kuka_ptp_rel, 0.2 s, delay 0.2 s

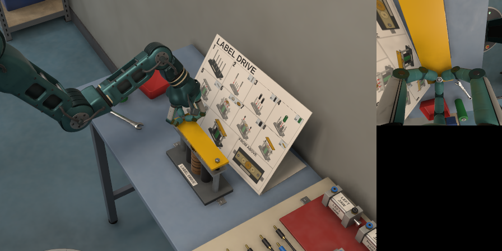R joints 1 23 88 -26 -81 -139, 548 -55 150, -2 0 -100, -71 70 1, 11, tips 0 -13 137, 12 7 137, -12 7 137. Torso joints 839. Base. Camera -37 -922 1263, 39 56 -74, 82 -57 1

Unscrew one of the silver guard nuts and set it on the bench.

PTP_REL {A1 -2.66, A2 4.66, A3 -5.54, A4 -12.72, A5 -12.04, A6 22.54}
GRIP(7.2)
